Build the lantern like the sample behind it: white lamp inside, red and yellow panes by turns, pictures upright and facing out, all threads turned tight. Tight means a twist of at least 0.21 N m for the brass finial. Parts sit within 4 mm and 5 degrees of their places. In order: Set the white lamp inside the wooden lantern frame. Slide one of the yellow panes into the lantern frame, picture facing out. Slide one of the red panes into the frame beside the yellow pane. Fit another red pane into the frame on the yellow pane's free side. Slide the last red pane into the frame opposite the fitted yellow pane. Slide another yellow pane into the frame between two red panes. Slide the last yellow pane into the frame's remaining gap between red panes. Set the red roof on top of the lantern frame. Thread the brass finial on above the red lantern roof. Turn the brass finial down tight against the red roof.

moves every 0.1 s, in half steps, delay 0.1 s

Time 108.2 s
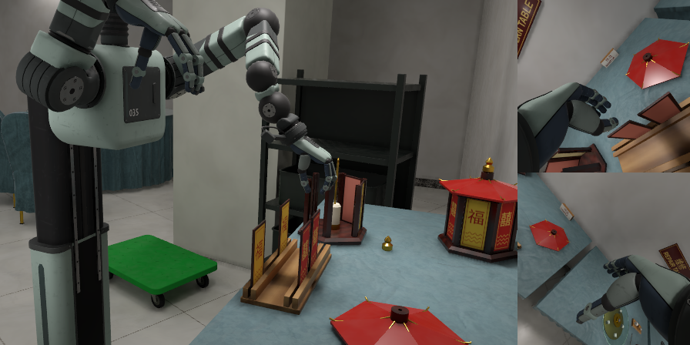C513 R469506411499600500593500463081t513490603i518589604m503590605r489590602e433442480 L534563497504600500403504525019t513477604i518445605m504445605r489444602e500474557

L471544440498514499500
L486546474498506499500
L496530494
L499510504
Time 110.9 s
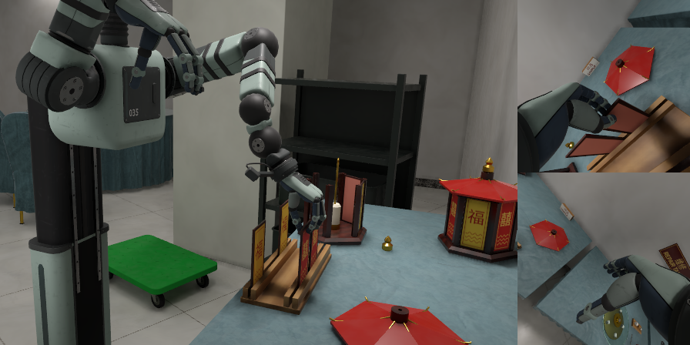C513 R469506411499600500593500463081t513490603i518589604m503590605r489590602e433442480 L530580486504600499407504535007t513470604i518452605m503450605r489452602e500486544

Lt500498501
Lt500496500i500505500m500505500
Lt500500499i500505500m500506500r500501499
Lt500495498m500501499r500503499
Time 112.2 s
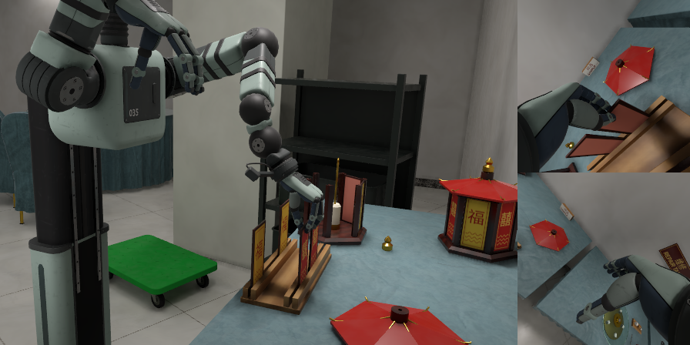C513 R469506411499600500593500463081t513490603i518589604m503590605r489590602e433442480 L530580486504600499407504536000t513468604i518456605m503456605r489457603e500486544

L499446502
L499416504
L498394506
L501382509500502500500r500501499e484436537
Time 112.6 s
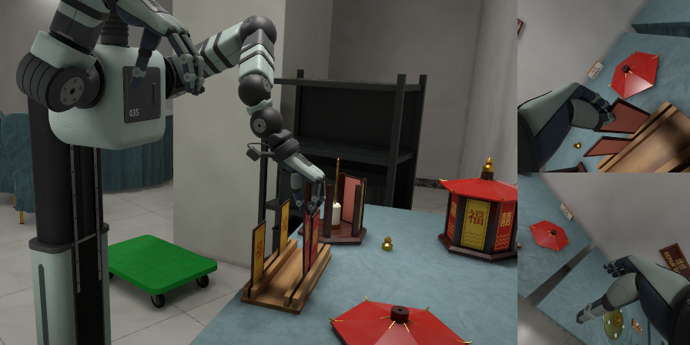C513 R469506411499600500593501463081t513490603i518589604m503590605r489590602e433442480 L530567486504600499407504535000t513468604i518455605m503456605r489458602e498479546

L503378510500504500500e482438542
L506376517500506500500e478440547
L510380529502510501500e479444558
L522402557502522501500
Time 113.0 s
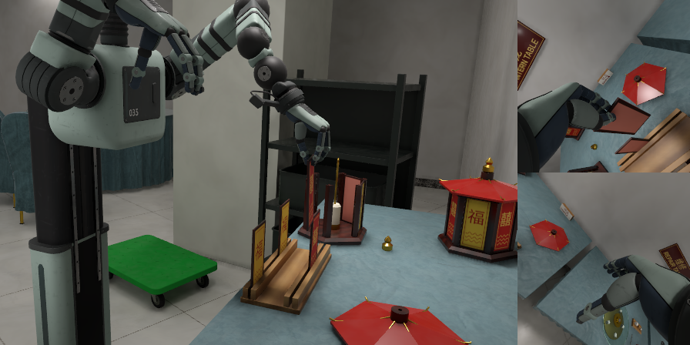C513 R469506411499600500593501463081t513490603i518589604m503590605r489590602e433442480 L531541488504600499408504539000t513468604i518455605m503456605r489458602e494465556

L532432586503534499500
L543466610503544499500
L546490617503548499500
L546506617503548499500
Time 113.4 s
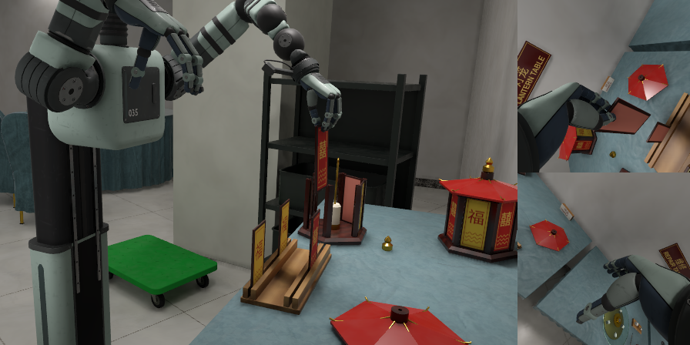C513 R468506411499600500593500463081t513490603i518589604m503590605r489590602e433442480 L538528507504600500422504562000t513468604i518455605m503456605r489458602e494458581

L545508615503548499500e505548619
L543510614503548497500
L544510612501548496500
L545508615501548496500
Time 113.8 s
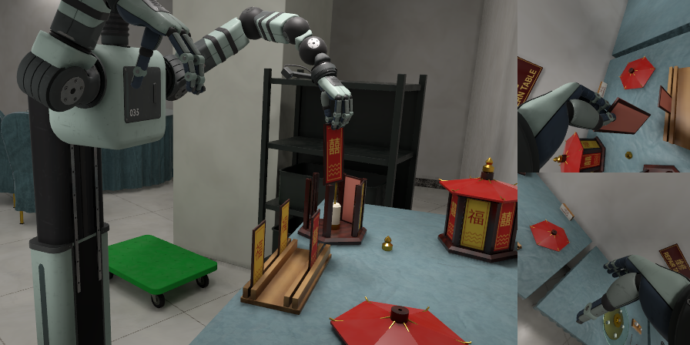C513 R469506412499600500593501463081t513490603i518589604m503590605r489590602e433442480 L549531533506600499449503586000t513468604i518455605m503456605r489458602e494467607

L543510614503548497500
L539512602503544497500
L533512585501536498500
L523512560501526498500t500488496r501500500
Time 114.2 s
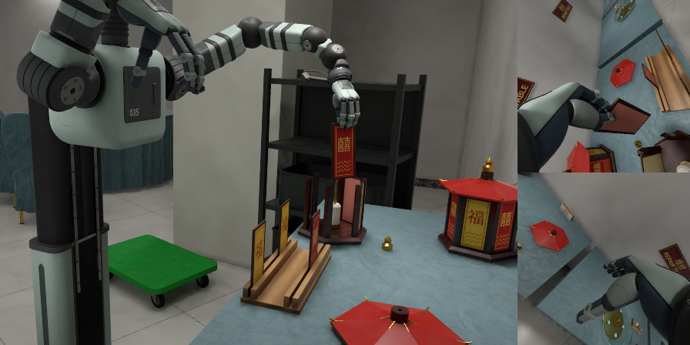C513 R469506412499600500593500463081t513490603i518589604m503590605r489590602e433442480 L558533556507600498481504598000t513468604i518455605m503456605r489458602e493473617

L511512538501518498500
L503512520501510498500
L499510508503504499500
L499506504
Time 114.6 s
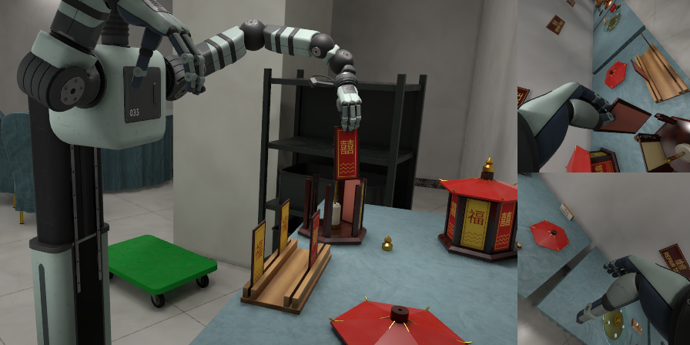C513 R469506412499600500593501463081t513490603i518589604m503590605r489590602e433442480 L561537564508600497492504600000t513468604i518455605m503456605r490457602e494475617

L498500499500500500500
hold
L496498499
hold
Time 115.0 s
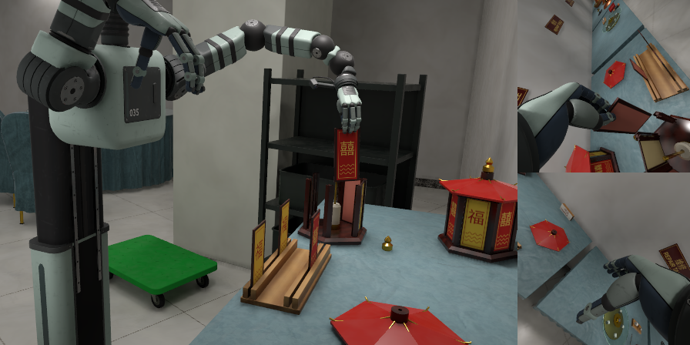C513 R469506412499600500593500463081t513490603i518589604m503590605r489590602e433442480 L561537564508600497493503600000t513468604i518455605m503456605r490457602e494475617

L496498499
hold
Lm501503498
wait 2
L494498498
L493498495
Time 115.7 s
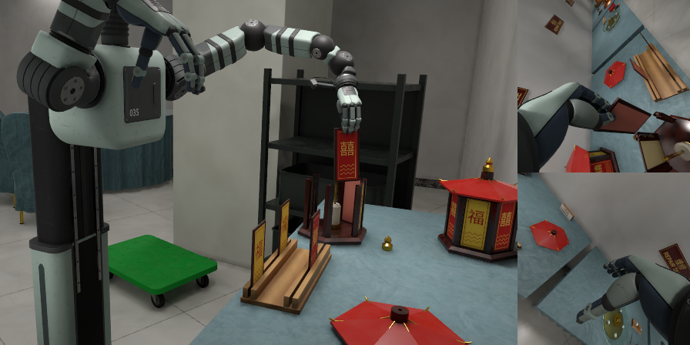C513 R469506412499600500593500463081t513490603i518589604m503590605r489590602e433442480 L561537564508600497493503600000t513468604i518455605m504456604r490457602e494475617

hold
hold
hold
L497502503501504498500
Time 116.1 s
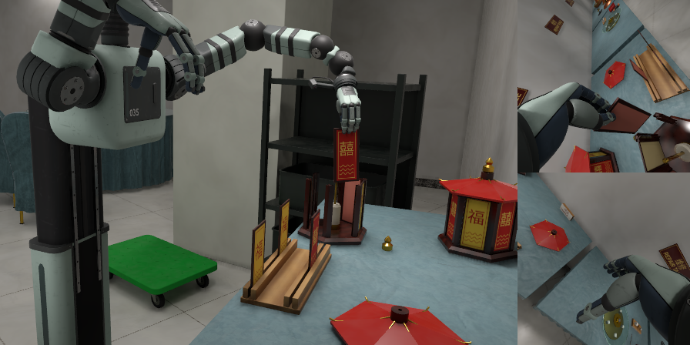C513 R469506412499600500593500463081t513490603i518589604m503590605r489590602e433442480 L561537564508600497493503600000t513468604i518455605m504456604r490457602e494475617

L495504507501506496500
L493504506500504496500
L495502502
L496506500
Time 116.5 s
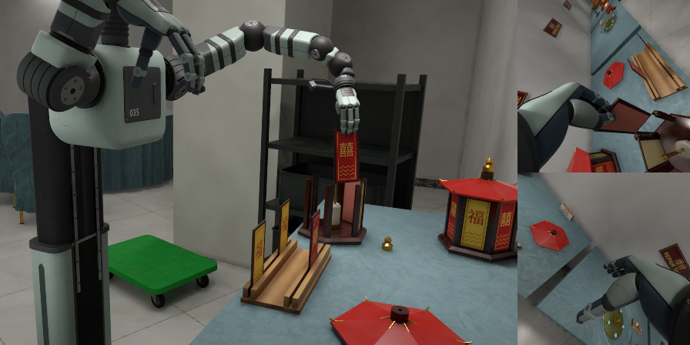C513 R469506412499600500593501463081t513490603i518589604m503590605r489590602e433442480 L561538565510599497496504600000t513468604i518455605m504456604r490457602e494476617

L496512500
L490510498
L486504497
L490508498501500503500
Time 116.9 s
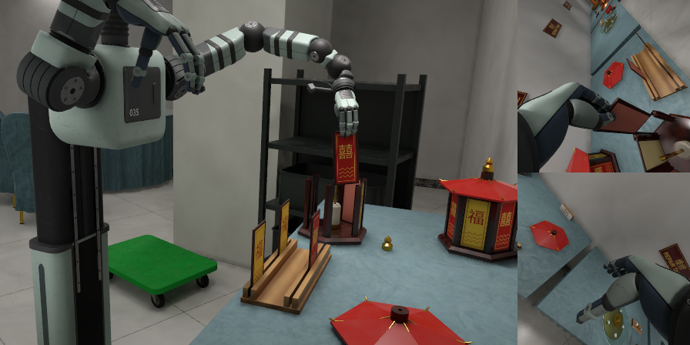C513 R469506412499600500593500463081t513490603i518589604m503590605r489590602e433442480 L560540565510599497496504600000t513468604i518455605m504456604r490457602e494476618

L499516502500500504500
L510520502501500509500r499500500
L515518501498500510500
L509508499
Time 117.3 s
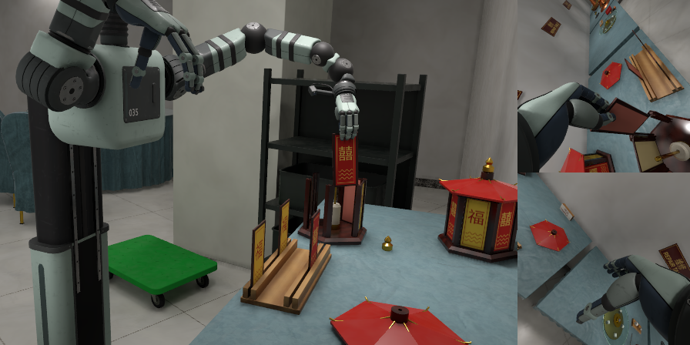C513 R469506412499600500593500463081t513490603i518589604m503590605r489590602e433442480 L561543565506600497496503600000t513468605i518455605m504456604r489457602e495477617

L500500500499500502500
hold
hold
hold
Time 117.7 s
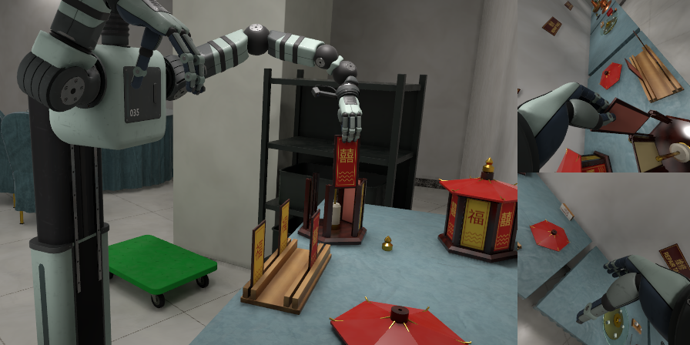C513 R469506412499600500593500463081t513490603i518589604m503590605r489590602e433442480 L562543565504600496496504600000t513468605i518455605m504456604r489457602e497478615

hold
hold
hold
L499522497502500501500
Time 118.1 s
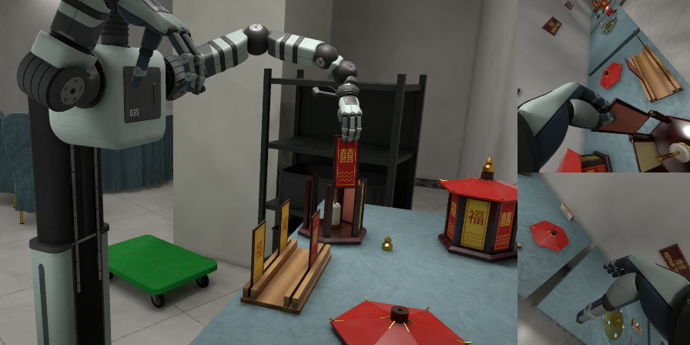C513 R469506412499600500593501463081t513490603i518589604m503590605r489590602e433442480 L562544565504600496496504600000t513468605i518455605m504456604r489457602e497478615

L500548496503500503500
L502568494504498506500
L505580493504498506500r501502499
L501588496
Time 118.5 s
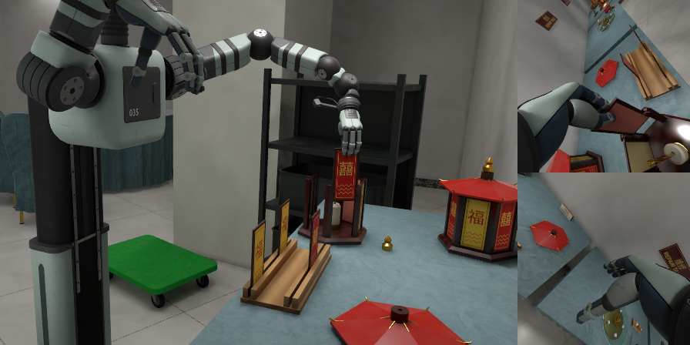C513 R469506412499600500593500463081t513490603i518589604m503590605r489590602e433442480 L563555564501600499495501600000t513468605i518455605m504456604r489457602e500482613

L496586499
L496576500e517550495
L496564500
L496546499
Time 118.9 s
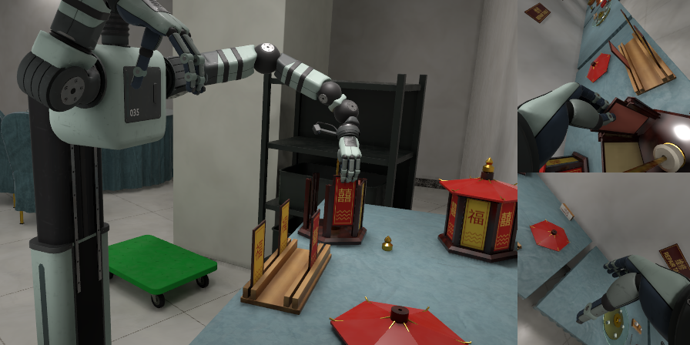C513 R469506412499600500593501463081t513490603i518589604m503590605r489590602e433442480 L563573564500600499495501600000t513468605i518455605m504456604r489457602e504492611

L497532497t501491497i499505498m500502499r500501500
L499514497t500497499i500502499m500501499
L496502499t500501500i500499500m500499500r500499500
hold
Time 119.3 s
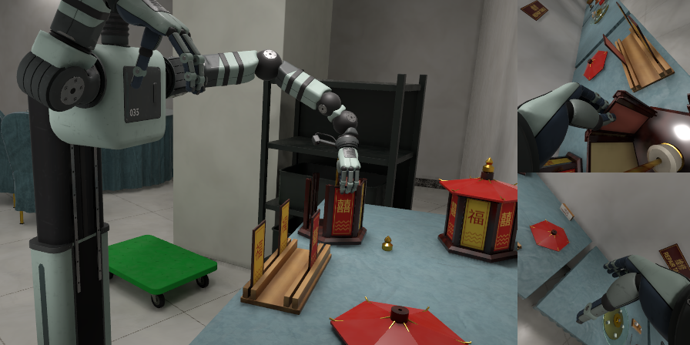C513 R469506412499600500593500463081t513490603i518589604m503590605r489590602e433442480 L563579564500600499495501600001t513469605i518455605m504456604r489457602e506497610

Li500499500m500499500r500498500
Lt500501500i500499500m500499500
Lt500503500i500497500m500497500r500497500
Lt500507500i500493500m500493501r500493500
Li500492500m500492501r500493499
Lm500493501r500492500
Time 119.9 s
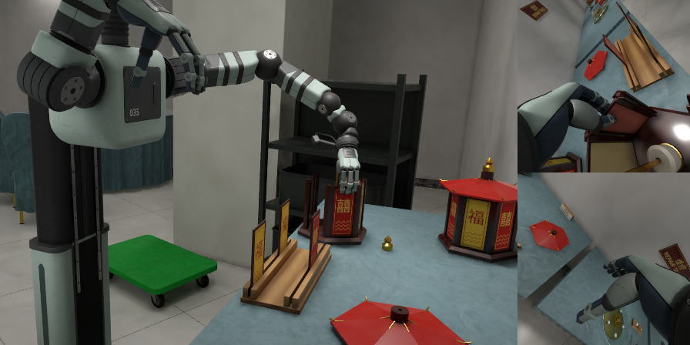C513 R469506412499600500593501463081t513490603i518589604m503590605r489590602e433442480 L563579564500600499495501600009t513472605i518451605m504452605r489453602e506497610

Lr500494500
Lm499498500
hold
hold
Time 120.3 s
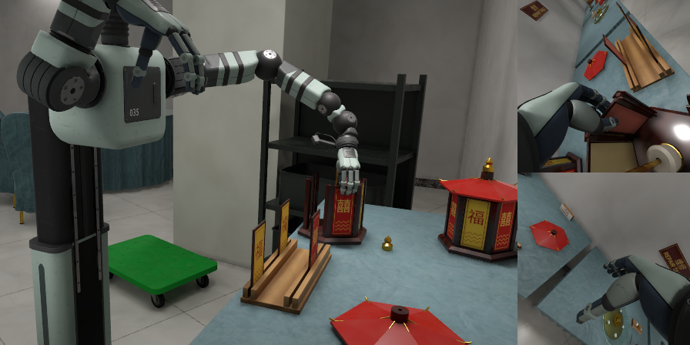C513 R469506412499600500593500463081t513490603i518589604m503590605r489590602e433442480 L563579564500600499495501600019t513476605i518445605m504445605r489445602e506497610

hold
L496474499
L496446494500496500500
L486424475500484500500
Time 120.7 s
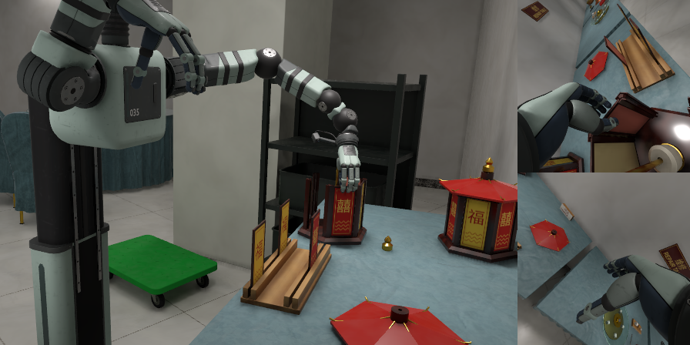C513 R469506412499600500593501463081t513490603i518589604m503590605r489590602e433442480 L563576564500600499494501600019t513477605i518445605m503444605r489444602e505495610

L474420450500470500500
L459444421501454498500
L451474397501442498500
L448494387498434499500e508490477
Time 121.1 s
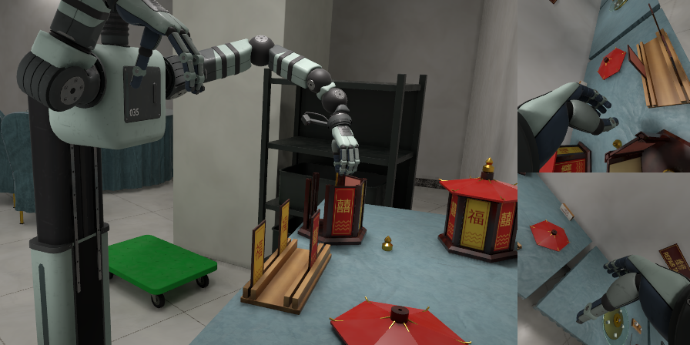C513 R469506412499600500593500463081t513490603i518589604m503590605r489590602e433442480 L557563551501600499467501594019t513477605i518445605m503444605r489444602e500486615

L449500385498432499500e523492449
L447504384499432497500e531480411
L447506384499432497500e533472371
L448518391499436497500
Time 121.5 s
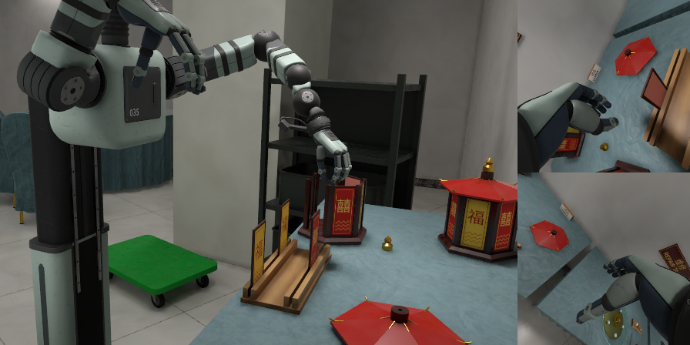C513 R469506412499600500593501463081t513490603i518589604m503590605r489590602e433442480 L546563526502600500426502567019t513477605i518445605m503444605r489444602e504483604

L453530402497442497500
L469540435497462497500
L482544468498480499500
L494530493
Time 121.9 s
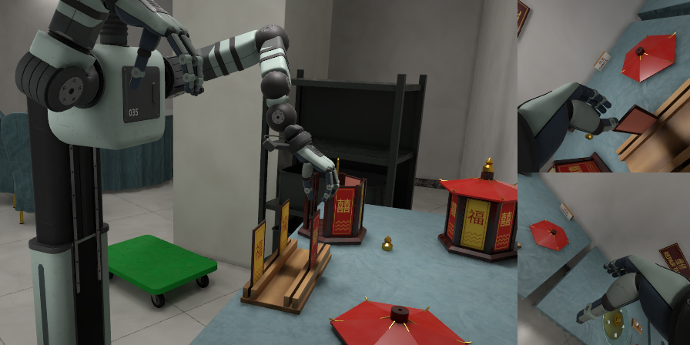C513 R468506410499600500593501463081t513490603i518589604m503590605r489590602e433442480 L538570507504600500407504537019t513477605i518445605m503444605r489444602e508482573

hold
L499500504
hold
hold
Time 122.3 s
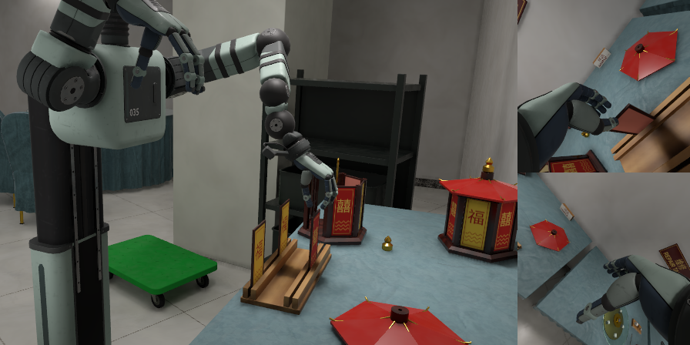C513 R469506412499600500593500463081t513490603i518589604m503590605r489590602e433442480 L538573507504600499407504535019t513477605i518445605m503444605r489444602e508484569

hold
L499498502500498500500
hold
L497506501t500495500i500503500m500504500r500503500
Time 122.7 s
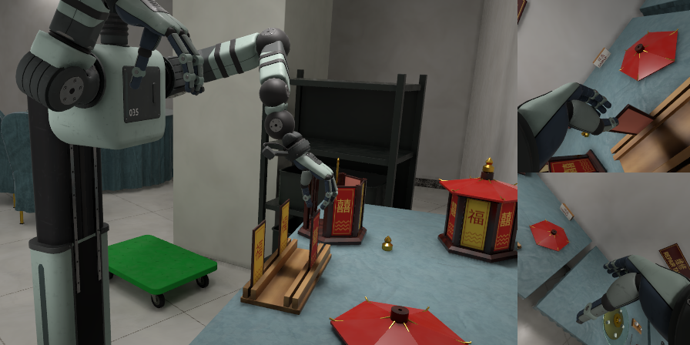C513 R469506411499600500593500463081t513490603i518589604m503590605r489590602e433442480 L538573507504600500406504535019t513477605i518445605m503444605r489444602e508484569

L497522501498500499500t500494500i500505500m500505500r500505500
L497532503t500494500i500505500m500505500
L497532503t500498500i500501500m500501500r500505500
L499522502t500494498i500503499m500502499
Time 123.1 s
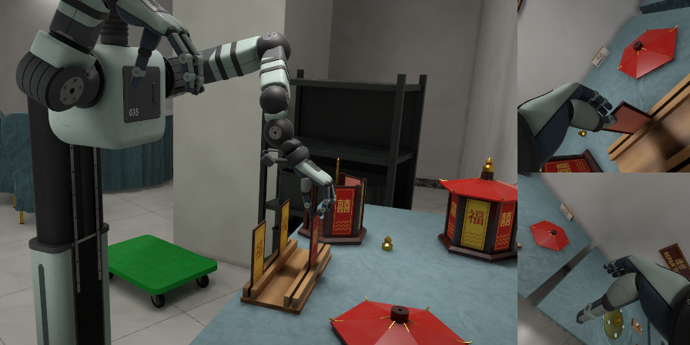C513 R469506411499600500593500463081t513490603i518589604m503590605r489590602e433442480 L538578507504600499406504535009t513471605i518449605m503449605r489449602e509487568

L497510501t500499500i500502500m500502500r500501500
L497500501t500498499m500501500r500501500
Lt500495498i500503499m500501499
Lt500499500i500502500m500503500r500503500
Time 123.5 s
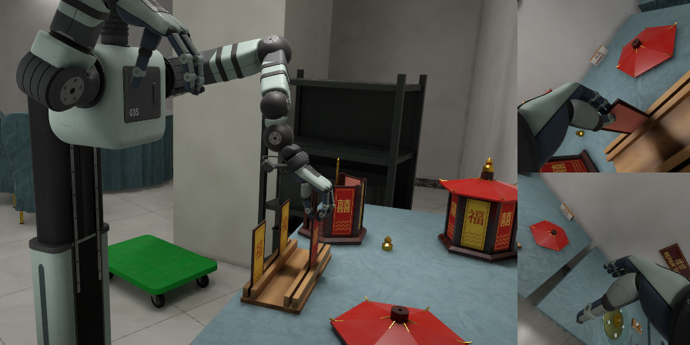C513 R469506411499600500593501463081t513490603i518589604m503590605r489590602e433442480 L538581507504600499406504535004t513468604i518451605m503451605r489451602e510489568

Lt500499501i500504500m500504500r500505500
Lt500504501i500499500r500505500
Lm500505500r500505500
Lt500497499i500502500m501500500r500501500
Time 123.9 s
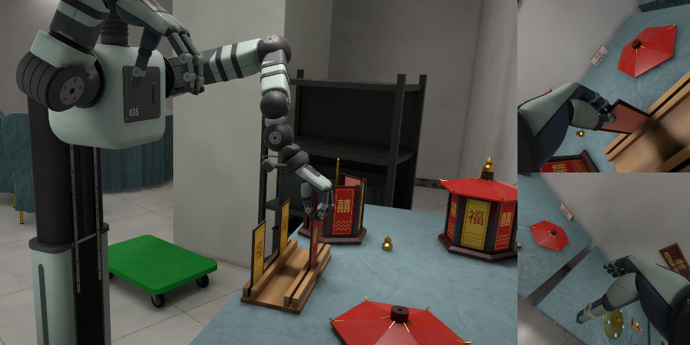C513 R469506411499600500593500463081t513490603i518589604m503590605r489590602e433442480 L538580507504600499406504535003t513470605i518453605m503454605r489455602e510489568

Lt501491498i499505499m500500499r501502499
Lt501487496i499508498m500501499r501502499
Lt501488496m500503498
hold
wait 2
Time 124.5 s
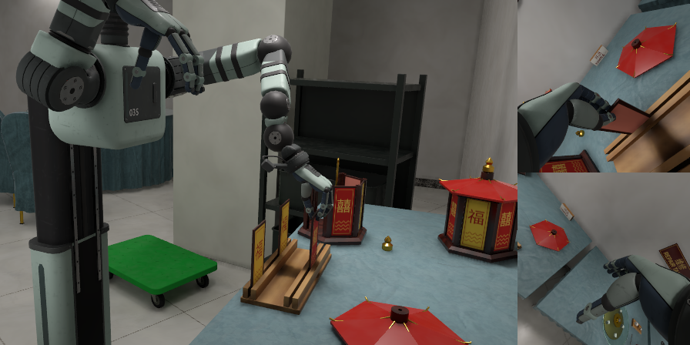C513 R469506411499600500593500463081t513490603i518589604m503590605r489590602e433442480 L538580507504600499406504535000t513468604i517455605m503455604r490456603e510489568

Lm500502499
L499500504
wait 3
L499476502
L500448504e494472517
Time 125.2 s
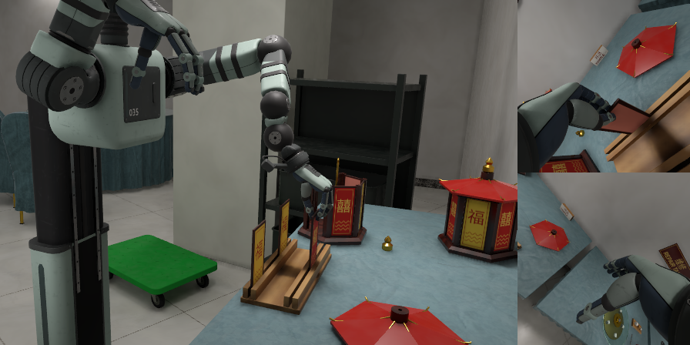C513 R469506411499600500593500463081t513490603i518589604m503590605r489590602e433442480 L538580507504600499406504535000t513467604i517455605m503455604r490456603e510489568

L501416515501512498500e491456548
L500402530500530500500
L501414554499556502500
L505438574497578503500
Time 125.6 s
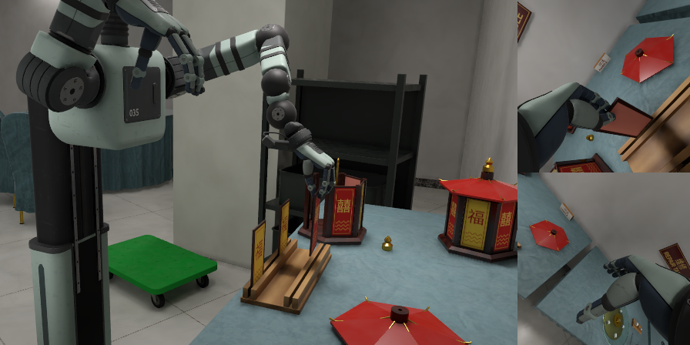C513 R469506411499600500593501463081t513490603i518589604m503590605r489590602e433442480 L538565510504600499411504544000t513467604i517454605m503455604r490457602e507480579

L508456582497588503500
L508466582497590501500
L507470579497592501500
L505472574499592504500
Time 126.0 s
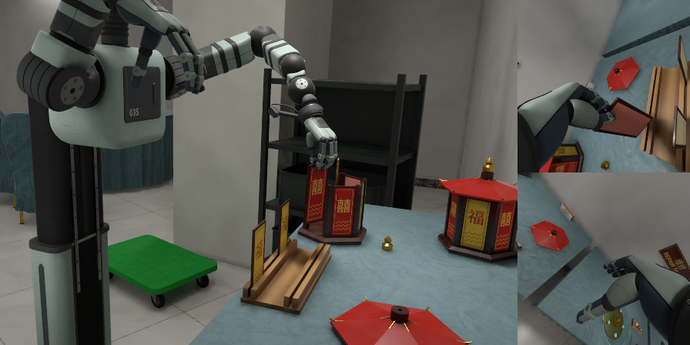C513 R469506412499600500593500463081t513490603i518589604m503590605r489590602e433442480 L539554527500600496453504588000t513467604i517454605m503455604r490457602e501480609

L503472573500592504500t499490496i500507497e497496501
L504472576501590503500
L503474578501590503500
L503474578503590503500
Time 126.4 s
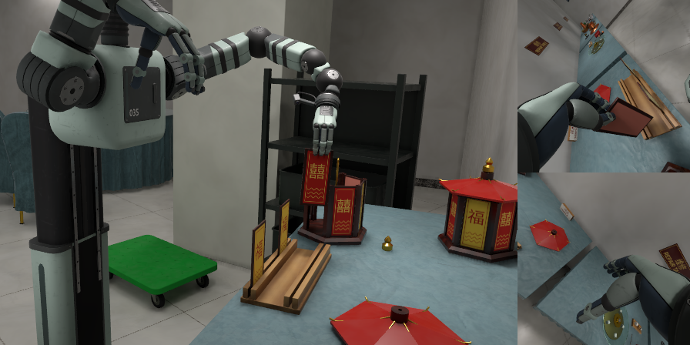C513 R469506411499600500593500463081t513490603i518589604m503590605r489590602e433442480 L541548544495600496520505598000t513467604i518455605m503455604r490457602e499480612

L504472576503590503500
L503470573503590503500
L503470573504590501500
L502470575504592501500e504486420
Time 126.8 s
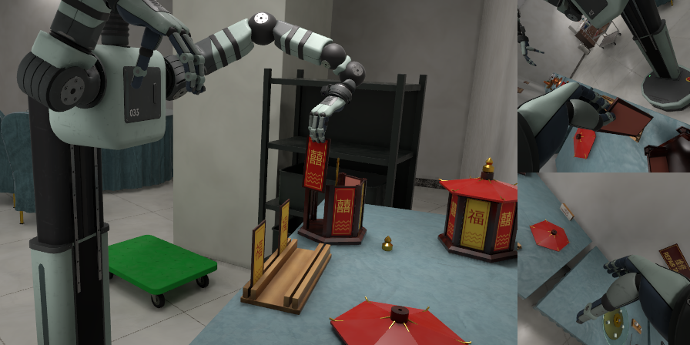C513 R469506412499600500593500463081t513490603i518589604m503590605r489590602e433442480 L542542561493600500577506564000t513467604i518455605m503455604r490457602e501471594

L501470577506592502500e503494441
L501474577506588500500e500498453
L502478571504582500500e498498454
L502486558503570499500e499500461
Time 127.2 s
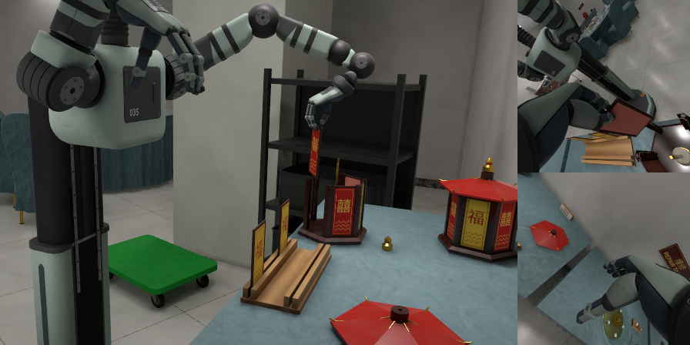C513 R469506411499600500593500463081t513490603i518589604m503590605r489590602e433442480 L543536578495600508600505502000t513467604i518455605m503455604r490457602e501468581

L499498542500552500500e503506469
L498506529500536500500e505510476
L499512515500520500500e507514486
L498512506500508500500e510514497
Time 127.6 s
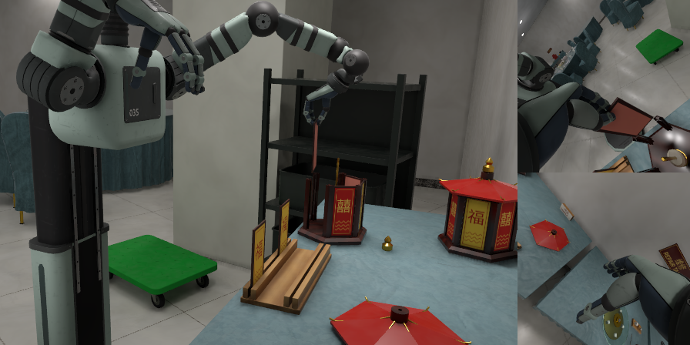C513 R469506411499600500593500463081t513490603i518589604m503590605r489590602e433442480 L544535588499599510592505462000t513467604i518455605m503455604r490457602e501468573

L497508503
hold
L496500500
hold
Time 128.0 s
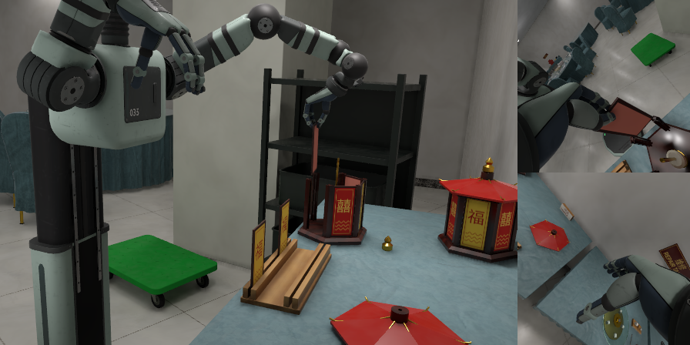C513 R469506411499600500593500463081t513490603i518589604m503590605r489590602e433442480 L544537589499599510591505458000t513467604i518455605m503455604r490457602e501469573

hold
hold
Lm501501500
L497500501500502500500
L494502500500506500500
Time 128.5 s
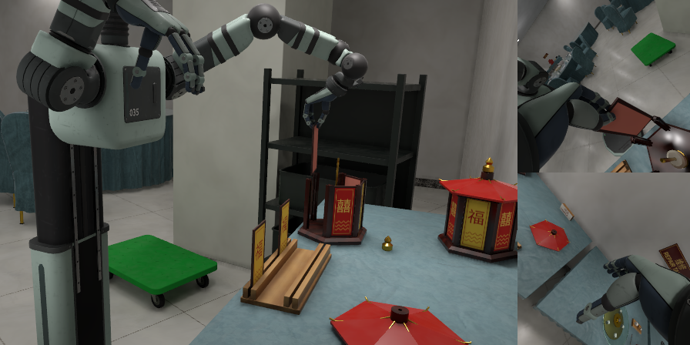C513 R469506411499600500593500463081t513490603i518589604m503590605r489590602e433442480 L544537589499599510591505458000t513467604i518455605m503455604r490457602e501469573

L491504497500510500500
L491502497500508500500
L492502497
L496508500500502500500
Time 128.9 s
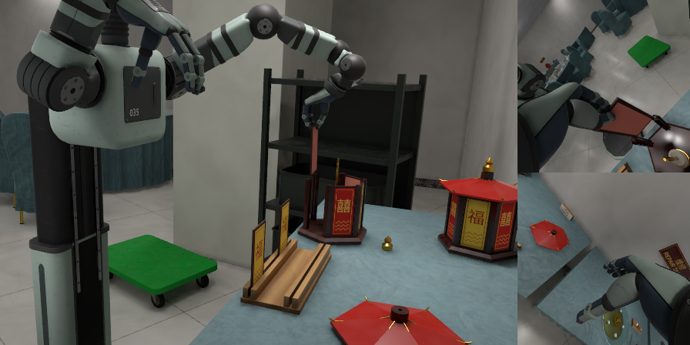C513 R469506411499600500593500463081t513490603i518589604m503590605r489590602e433442480 L543538589500599510588505454000t513467604i518455605m504455605r490457602e501469570

L496512500
L495510496
L493506491
L494506493498500499500
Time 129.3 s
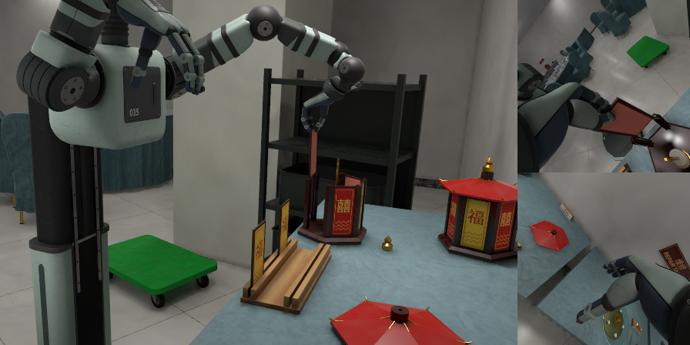C513 R469506411499600500593500463081t513490603i518589604m503590605r489590602e433442480 L543540588500599510588505453000t513467604i518455605m504455605r490457602e502470568

L497508503496500500500
L501512513493500502500e514516531
L503512516492500504500e515518540
L501508513495500502500
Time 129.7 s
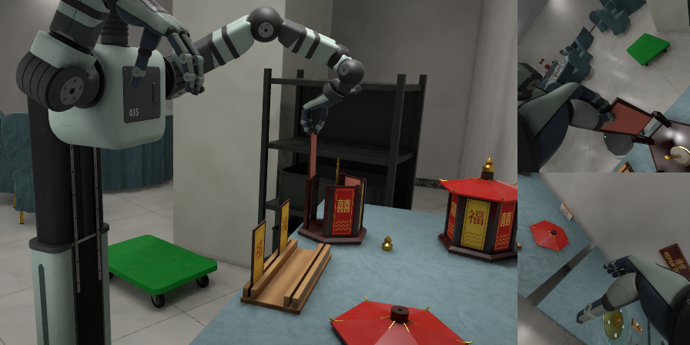C513 R469506411499600500593500463081t513490603i518589604m503590605r489590602e433442480 L543542588499600508588504453000t513467604i518455605m504455605r490457602e503472570

L500504506497500501500
hold
hold
hold
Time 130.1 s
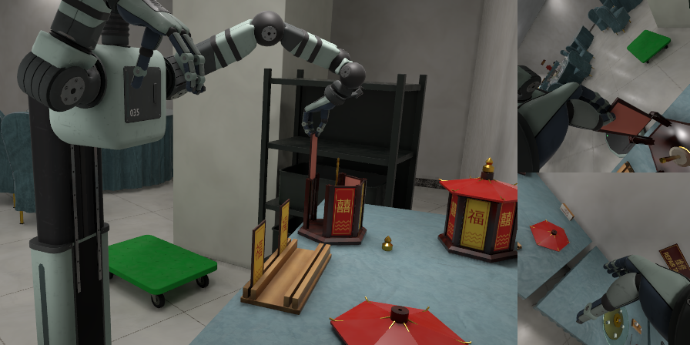C513 R469506412499600500593501463081t513490603i518589604m503590605r489590602e433442480 L544544590497600505588505453000t513467604i518455605m504455605r490457602e504473574

hold
L497522503498500499500
L497546503497500501500
L499566504497498501500
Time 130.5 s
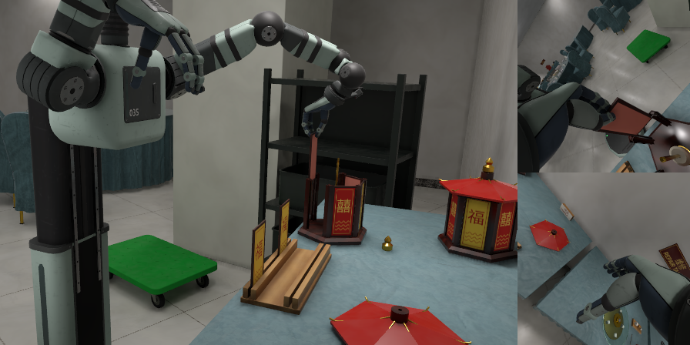C513 R469506411499600500593500463081t513490603i518589604m503590605r489590602e433442480 L543545590498600504588504453000t513467604i518455605m504455605r490457602e505474573

L499580504497498501500
L497586503
L496582500
L496574500
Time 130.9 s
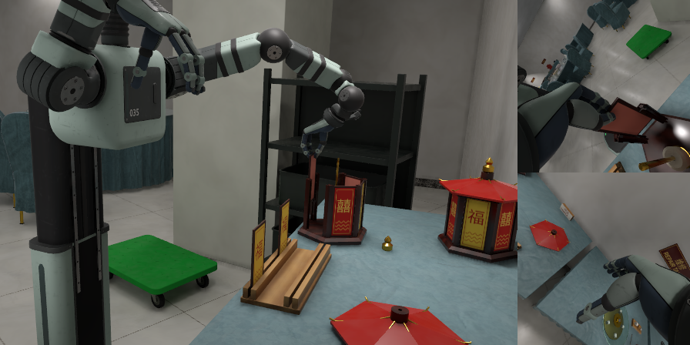C513 R469506411499600500593501463081t513490603i518589604m503590605r489590602e433442480 L544562591496600503588505453000t513467604i518455605m504455605r490457602e509486571

L496562500
L496544500
L496530500t500493498i500505498r500501500
L496516500t500497499i500502499m500501500
